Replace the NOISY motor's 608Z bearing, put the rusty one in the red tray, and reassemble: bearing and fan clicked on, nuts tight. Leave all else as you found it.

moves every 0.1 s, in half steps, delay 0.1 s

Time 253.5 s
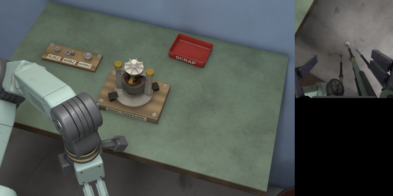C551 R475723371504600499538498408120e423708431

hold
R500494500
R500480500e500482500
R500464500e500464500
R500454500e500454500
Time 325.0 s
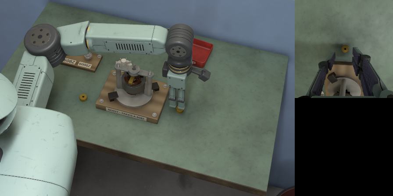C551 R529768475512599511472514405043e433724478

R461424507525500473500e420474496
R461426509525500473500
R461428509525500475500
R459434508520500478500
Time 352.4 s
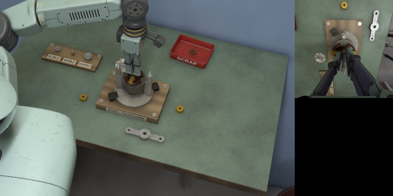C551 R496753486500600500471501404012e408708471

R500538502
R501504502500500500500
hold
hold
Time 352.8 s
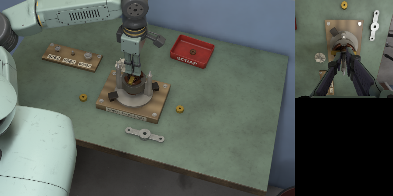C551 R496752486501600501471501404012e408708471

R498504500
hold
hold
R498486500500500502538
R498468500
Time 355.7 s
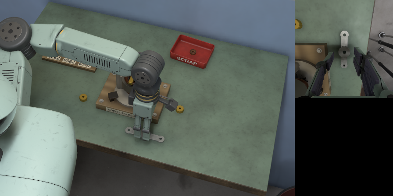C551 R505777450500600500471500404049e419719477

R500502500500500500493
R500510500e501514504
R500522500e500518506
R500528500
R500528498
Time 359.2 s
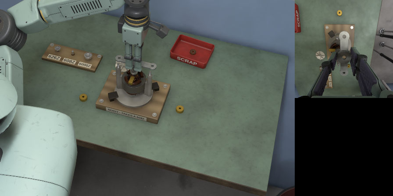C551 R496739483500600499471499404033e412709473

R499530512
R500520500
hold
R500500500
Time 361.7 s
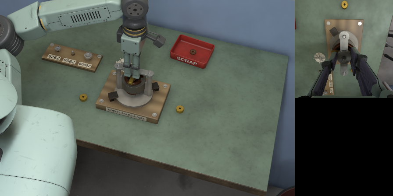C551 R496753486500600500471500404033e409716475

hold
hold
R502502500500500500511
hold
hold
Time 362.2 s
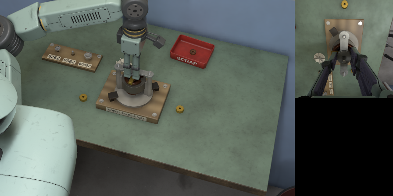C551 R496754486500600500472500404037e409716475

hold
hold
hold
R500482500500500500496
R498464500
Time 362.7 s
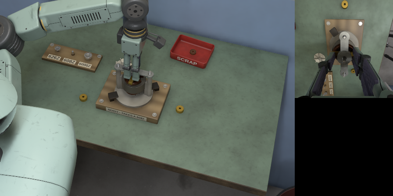C551 R496754486500600500472500404044e409715475

R499454498505500497500
R499456498510500492500
R497462497518500486500
R493472496525500482500e453496488
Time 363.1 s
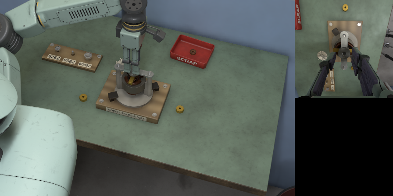C551 R496745486504600505472506404040e407711472

R481482495530500479500
R467490494533500477500
R448498495534500482500
R436504494531500485500
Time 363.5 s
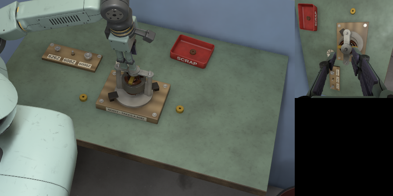C551 R492742485516596524474528408040e396712470

R423518495523500489500
R419532496511498497500
R424546499496498507500
R435556502480500513500
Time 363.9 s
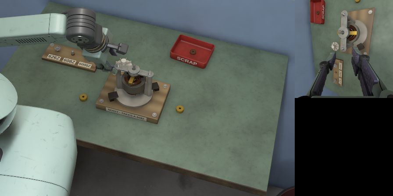C551 R475746483523589540477545414040e373719461

R443564504470500519500
R443568504465500522500e491534504
R446568503465500522500e492520500
R452568502466500520500e488496491
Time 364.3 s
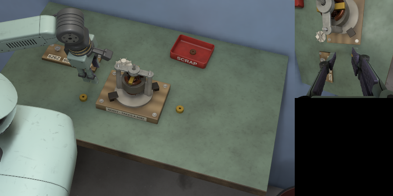C551 R464757484513596524473527407040e370725460

R464566503473500516500e497494495
R479562503479500511500e505510505
R491554502486500507500
R498542501493500504500
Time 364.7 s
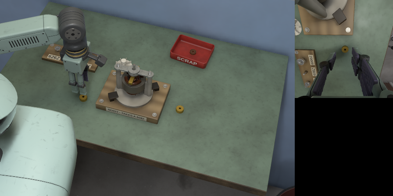C551 R456771484502600504471504404040e369726460

R500524500498500501500
hold
hold
hold
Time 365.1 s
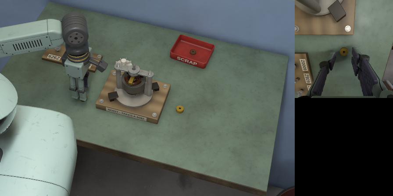C551 R456777484500600500471500404040e370728461

R500508500500500500493
R500518500
R502524500
R502524500
R500522500
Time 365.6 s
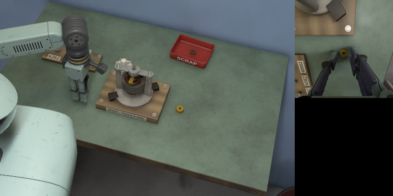C551 R456781485500600500471500404033e370730461

R498520500
hold
hold
hold
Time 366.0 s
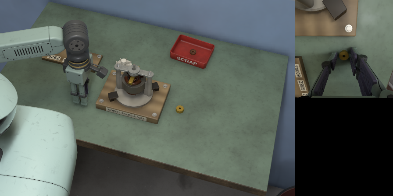C551 R456784484500600500471500404033e369732461

R500500500500500500467
hold
hold
hold
hold
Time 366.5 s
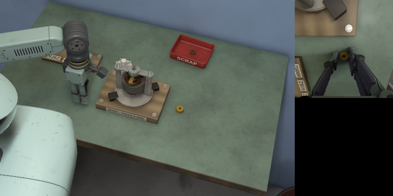C551 R456784484500600500471500404023e369732461

hold
hold
hold
hold
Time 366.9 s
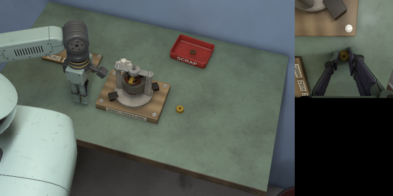C551 R456784484500600500471500404023e369732461

hold
R500480500
R502458500500498500500
R506434501500488500500
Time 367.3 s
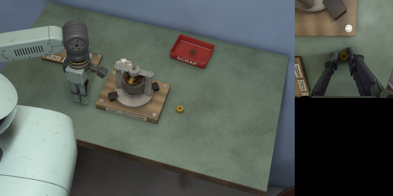C551 R456781485500600500471500404022e370730461

R512422501500472500500
R520418503500450500500
R528426503500432500500
R532432506500424500500
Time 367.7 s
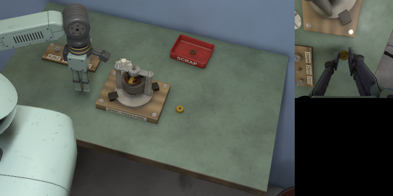C551 R459766485500600500496500400022e374718461

R533434506500420500500
R533436506500420500500
R534436505500418500500e540464506
R534442505500418500500e539476510
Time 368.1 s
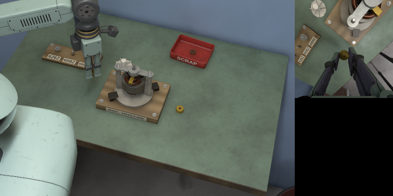C551 R465754486500600500544500410022e380708460

R533450506500420500500e539488516
R535462507500420500500e539478508
R538472506500420500500e539486510
R540484506500420500500e539488510
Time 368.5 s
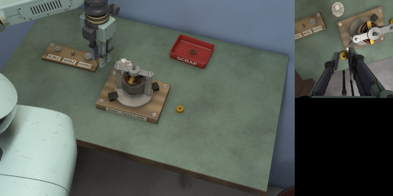C551 R472743487500600500586500449022e388704462

R539492508500420500500e537500516
R539498508500420500500e535502515
R533504506502424500500e531508516
R524512504502432500500e519514515
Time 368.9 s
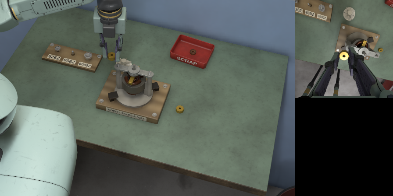C551 R480741489500600499600500504022e396702465

R514518502500444500500e508510508
R506522501500458498500e500504502
R500522500500474498500
R498514500
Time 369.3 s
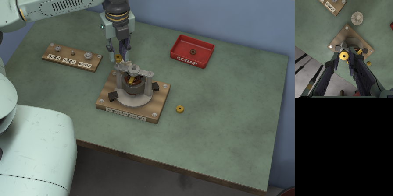C551 R484744489500600500590500543022e399704467

R500506500
R502500500500500500500
hold
R500500498
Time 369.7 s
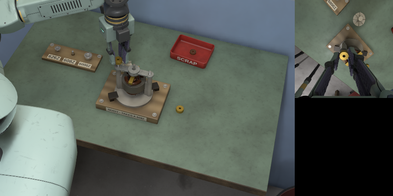C551 R484746489500600500588500548022e398704467

R499504498
R499510498
R500512500
R500514500
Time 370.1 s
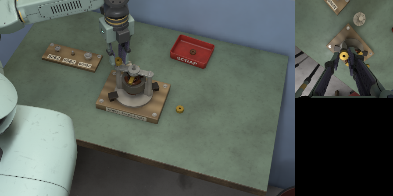C551 R484747489500600500588500548022e398705467

R500514500
R500512500
R500506500
hold
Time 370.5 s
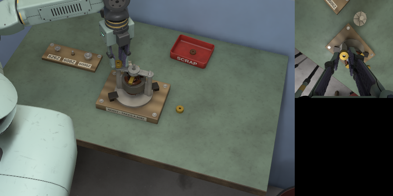C551 R484750489500600500588500548022e398706468

hold
R500502498500548502500
R500502498500598502500
R500502498500620500500
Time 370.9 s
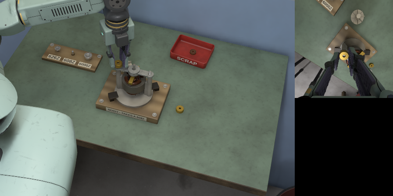C551 R484750489500600500596500529022e398707468

R500502498498624500500
R500502498498624500500e505524512
R500502498500624500500
R500502498500624500500e503508503
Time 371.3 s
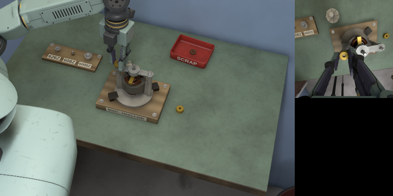C551 R484750489500600500584500445022e399714471

R500502498500626502500e502502500
R500502498500626502500e500496498
R500502498500626502500e500500500
R501502496500624500500e500500500
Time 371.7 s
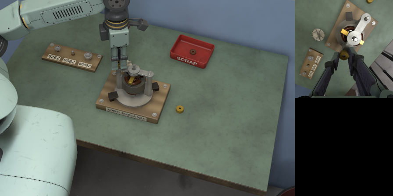C551 R484750489500600500512500401022e399715472

R501502496500626500500e500500500
R501502496500628500500e500498500
R501502496500624500500e500498500
R499502496500626500500e501510504
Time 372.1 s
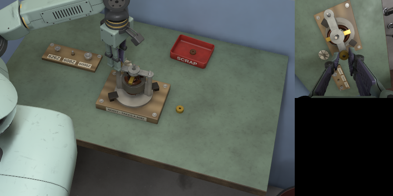C551 R484750490500600500423500436022e399714472

R499502496500624500500e500502500
R499502496500628502500e501506502
R499502496500628502500e499494498
R499502498500626502500e500500500
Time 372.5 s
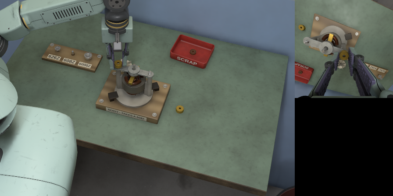C551 R484750489500600501402500517022e399715472

R499502498500624502500e499494498
R499502498500624502500
R499502498500620502500
R499502498500578502500
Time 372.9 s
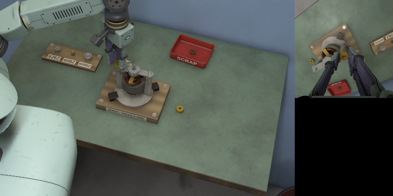C551 R484750489500600500449500586022e400717473

hold
hold
R499502498500502502500
hold
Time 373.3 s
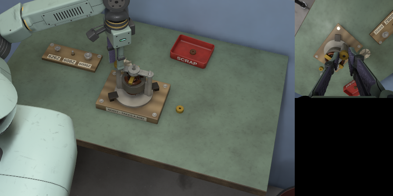C551 R484750489500600500460500592022e400719474

hold
R500500500500500500500
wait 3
R500500498500452500510
R499502498500402500509
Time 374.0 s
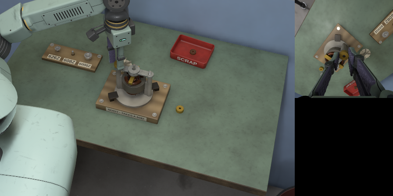C551 R484750489500600500459500591023e400719474

R499502498500376502500
R498500500500374500500
R500498500500374500500
R500498500500374500500e492452475
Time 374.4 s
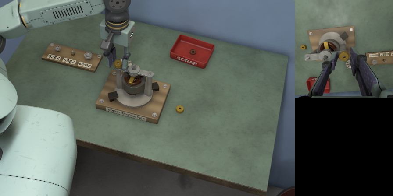C551 R484750489500600500401500517031e398710470

R500500502500374500500e496470484
R500500502500372500500e496484491
R500500500500374498500e498504501
R500500500500376500500e498504501
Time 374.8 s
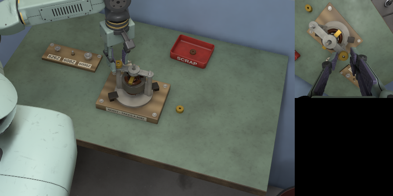C551 R484750489500600500425500434031e398706468

R500500500500376500500e500504502
R500500500500374500500e500504502
R500500500500372500500e499498498
R500500500500372500500e500504502
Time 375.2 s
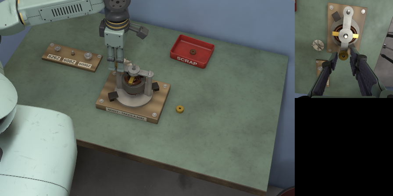C551 R484750489500600500493500400031e398706468

R500498500500376500500e500498500
R500500500500374500500e500504502
R500500500500376500500e499494496
R500500500500376500500e500498498
